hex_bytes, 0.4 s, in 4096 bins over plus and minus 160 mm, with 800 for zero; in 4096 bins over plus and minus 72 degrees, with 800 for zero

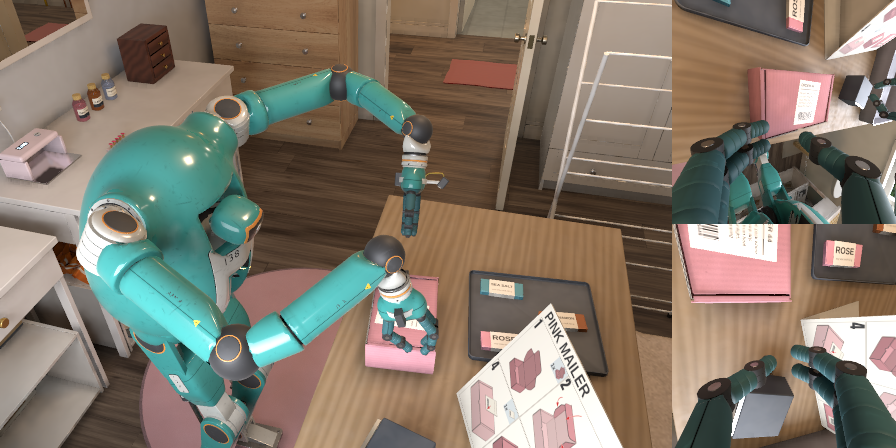R 135 889 741, 29 96 -4, 95 -29 -13, 15, tips 0 -17 146, 12 15 147, -12 16 146. L 153 866 1069, -9 82 -56, -15 -57 -81, 31, tips 0 25 146, 12 -24 147, -12 -23 147. Base. Camera 1061, -1 62 78, 100 2 0

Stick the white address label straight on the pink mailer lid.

800800800800800800E1B80080080080080080080080080080D7DF7C5800800800C3A800800800800800800800800800800800800
